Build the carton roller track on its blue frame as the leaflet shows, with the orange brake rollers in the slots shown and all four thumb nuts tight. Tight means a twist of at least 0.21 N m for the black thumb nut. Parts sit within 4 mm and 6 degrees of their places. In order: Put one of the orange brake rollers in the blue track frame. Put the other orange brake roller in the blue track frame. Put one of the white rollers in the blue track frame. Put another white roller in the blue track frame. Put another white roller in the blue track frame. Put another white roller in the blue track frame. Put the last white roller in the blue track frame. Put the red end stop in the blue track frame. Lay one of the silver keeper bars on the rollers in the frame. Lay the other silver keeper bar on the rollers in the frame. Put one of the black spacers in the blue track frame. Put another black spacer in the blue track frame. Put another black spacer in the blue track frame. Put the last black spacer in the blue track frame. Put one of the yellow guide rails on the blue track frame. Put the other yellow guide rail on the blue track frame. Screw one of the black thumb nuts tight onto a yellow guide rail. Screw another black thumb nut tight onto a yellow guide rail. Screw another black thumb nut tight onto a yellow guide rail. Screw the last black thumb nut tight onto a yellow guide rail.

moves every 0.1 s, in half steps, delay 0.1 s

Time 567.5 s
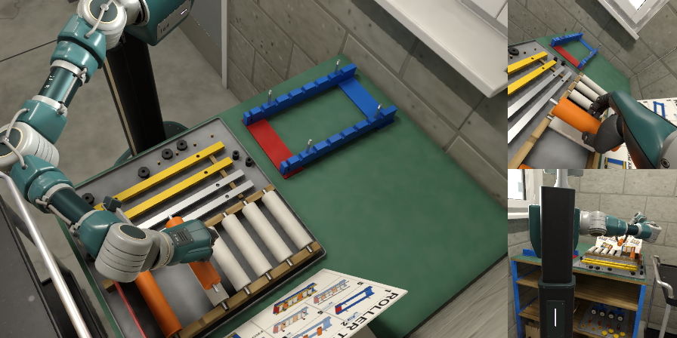C559 R481715339503600503583496556031t515525624i524570625m506570625r490542557l478541551e399682369

R564498591500502500500
R564498591500502500500
R564498591
R566498591
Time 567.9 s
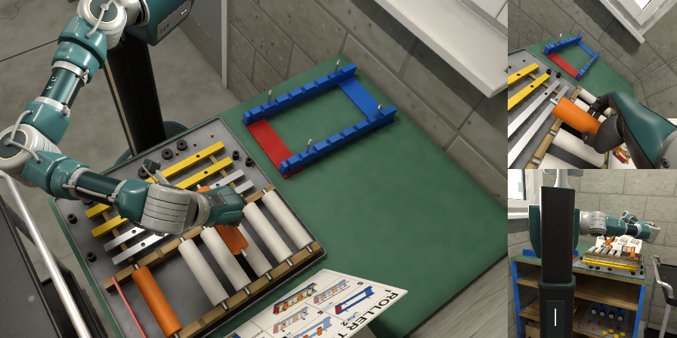C559 R497715359502600503583497555031t515525624i524570625m506570625r490542556l478541551e402684369

R566498589500502500500e541510493
R564498589e545508493
R562496589
R564498589500500500500
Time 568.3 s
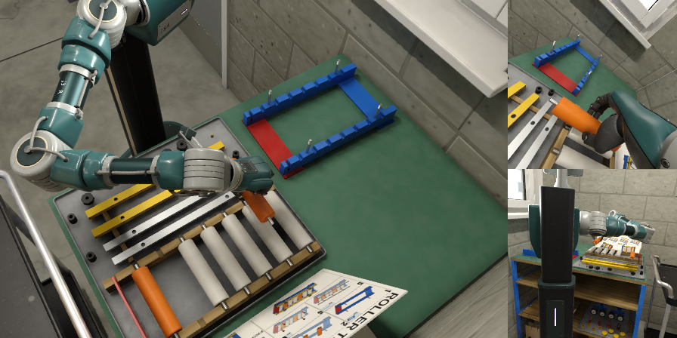C559 R510715375501600502584497555031t515525624i524570625m506570625r490542556l478541551e411686367

R564498589
R564498591
R564496591500502500500
R564498591e578508508
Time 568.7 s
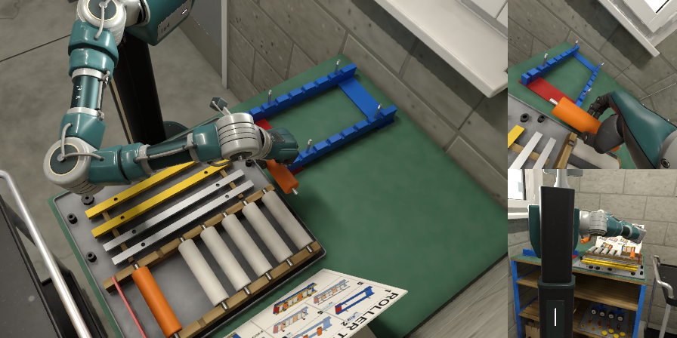C559 R524715394501600503584498554031t515525624i524570625m506570625r490542556l478541551e427690367

R564498589498500500500e579500510
R564498589498500500500
R564496589
R564496589500502500500
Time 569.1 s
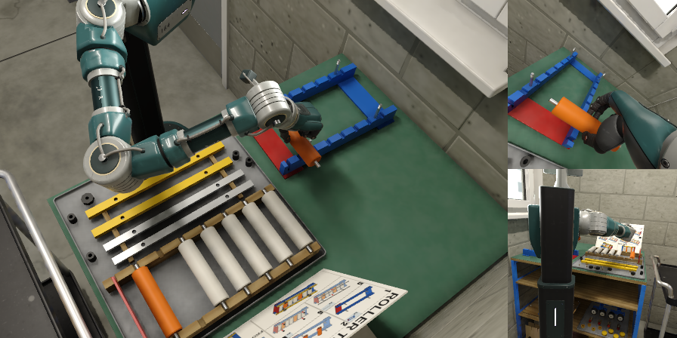C559 R538715412500600502584499554031t515525624i524570625m506570625r490542556l478541551e445690370

R564498589
R564498589
R564498591500500500500
R564498591
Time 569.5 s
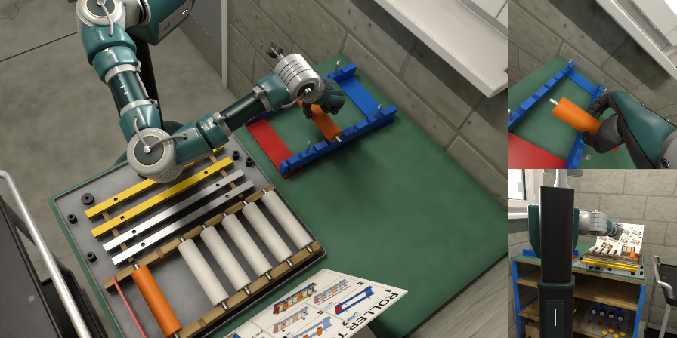C559 R552715431500600502585500553031t515525624i524570625m506570625r490542556l478541551e464690378

R564500589498502502500
R564506587e576492558
R555528576e558504552
R536562553e531528538
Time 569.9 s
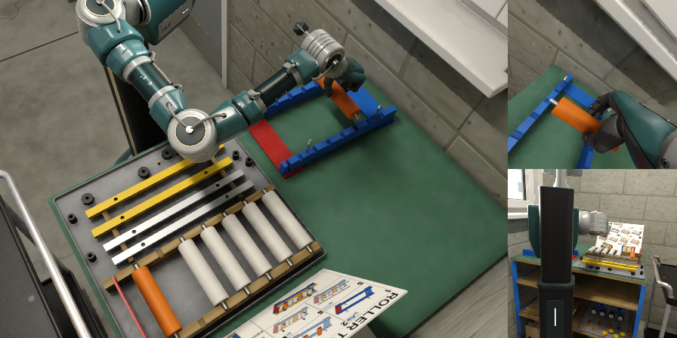C559 R566720450498600500585501553031t515525624i524570625m506570625r490542556l478541551e480690390

R518578527e508542523
R505570510e497536510
R500546504e494524504
R498520500t504533488r500501499e496510500
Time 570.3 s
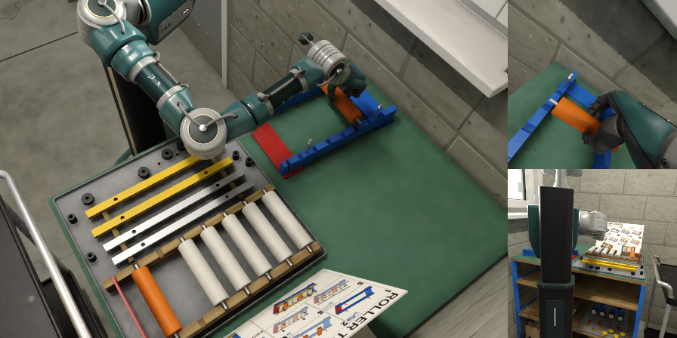C559 R568732452499600501585501553031t515525624i524570625m506570625r490542556l478541551e481696393

hold
R500498502
hold
R498504504t503527491i498485496m500487495
